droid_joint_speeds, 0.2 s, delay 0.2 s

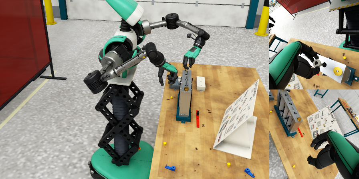R joints 129 109 -93 116 109 -91 -22, 313 -428 353, -2 -1 -100, 82 57 -2, 29, tips 16 25 124, 24 69 125, 7 69 125, -10 40 66, -21 39 59. L joints 106 25 -101 81 139 -79 -79, 426 -6 263, 0 0 -100, 64 77 0, 19, tips 13 -27 124, 24 -61 126, 6 -60 124, -10 -43 56, -22 -42 51. Torso joints 346. Base. Camera 374 -1695 1012, -15 86 -49, 98 18 0

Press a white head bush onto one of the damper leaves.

[0.00, 0.00, 0.00, 0.00, 0.00, 0.00, 0.00, 0.69, 0.000, 0.000, 0.000, 0.000, 0.000, 0.000, 0.000, 0.000, 0.000, 0.000, 0.000, 0.000, 0.000, 0.000, 0.000, -0.04, 0.03, -0.01, 0.05, -0.03, 0.04, 0.00, 0.96, 0.000, 0.000, 0.000, 0.000, 0.000, 0.000, 0.000, 0.000, 0.000, 0.000, 0.000, 0.000, 0.000, 0.000, 0.000, 0.000, 0.000, 0.000, 0.00]
